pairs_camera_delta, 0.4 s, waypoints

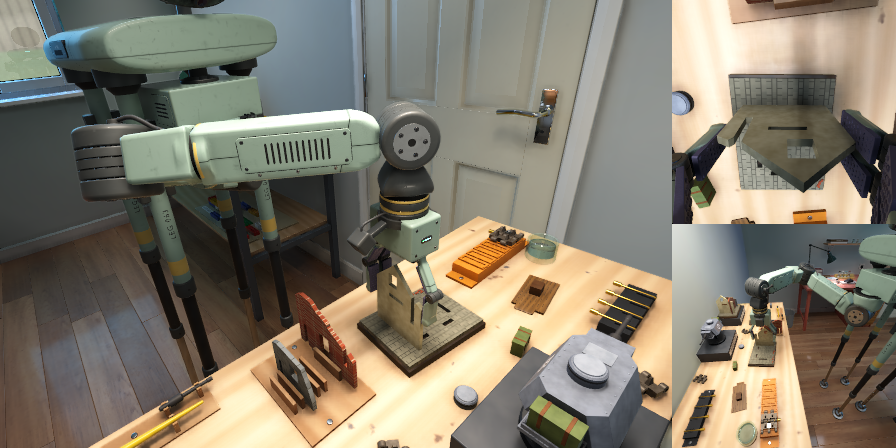R 99 111 557, 7 88 46, -55 -35 76, 96. Camera 444, -7 -88 -46

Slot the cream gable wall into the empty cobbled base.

position x=+0 y=+1 z=+0 grip=+12
